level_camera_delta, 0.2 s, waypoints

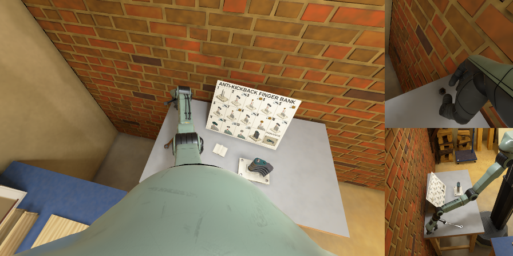R -107 842 710, -1 100 2, -33 -2 94, 12, tips 22 34 128, 23 78 131, 8 52 89, -13 49 80. Base. Camera 1709, 0 85 53, 100 0 0

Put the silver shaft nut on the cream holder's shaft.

R495511504500500500501t500501500i500500500m500500499r500500500 B500500500
